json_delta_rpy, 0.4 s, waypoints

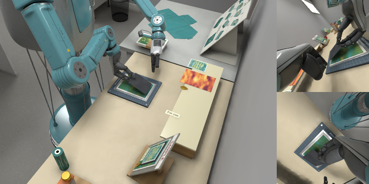R 358 -164 57, 87 -30 -38, -37 12 -92, 0, tips 15 39 124, 24 51 126, 6 52 125. L 452 -101 63, 3 -41 -91, -7 91 -41, 0, tips 21 -44 80, 17 -48 124, 6 -43 74. Base. Camera 441 -908 764, -5 68 -73, 99 10 3

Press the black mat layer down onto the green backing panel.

{"right": {"position": {"x": -0.2, "y": 0.3, "z": -1.5}, "rotation": {"roll": 0.9, "pitch": 0.0, "yaw": 0.0}, "thumb": {"thumb_x": 1.0, "thumb_y": 5.6, "thumb_z": -1.7}, "index": {"index_x": -0.9, "index_y": -3.7, "index_z": -1.5}, "middle": {"middle_x": 0.3, "middle_y": -2.2, "middle_z": -1.3}}, "left": {"position": {"x": -2.9, "y": -9.4, "z": -1.5}, "thumb": {"thumb_x": 0.2, "thumb_y": -0.8, "thumb_z": 0.5}, "index": {"index_x": -0.5, "index_y": 0.0, "index_z": 0.0}, "middle": {"middle_x": -0.3, "middle_y": -0.3, "middle_z": 0.1}}, "base": {"forward": -0.1, "left": 0.3, "turn_left": 0.0}}
